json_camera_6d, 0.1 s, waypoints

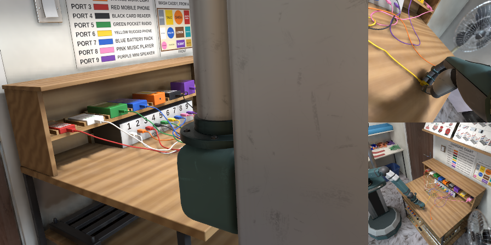R 299 40 1020, -1 95 30, 20 -29 93, 5, tips 15 34 124, 25 55 125, 7 54 125. Base. Camera 1117, -8 -96 -25
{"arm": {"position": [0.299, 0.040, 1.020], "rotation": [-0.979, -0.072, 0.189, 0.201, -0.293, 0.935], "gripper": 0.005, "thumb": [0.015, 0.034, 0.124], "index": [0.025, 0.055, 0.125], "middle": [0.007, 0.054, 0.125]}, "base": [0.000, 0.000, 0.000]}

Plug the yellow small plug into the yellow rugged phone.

{"arm": {"position": [0.305, 0.038, 1.024], "rotation": [-0.981, -0.073, 0.181, 0.195, -0.297, 0.935], "gripper": 0.000, "thumb": [0.017, 0.048, 0.120], "index": [0.023, 0.047, 0.123], "middle": [0.006, 0.047, 0.122]}, "base": [0.000, 0.000, 0.000]}
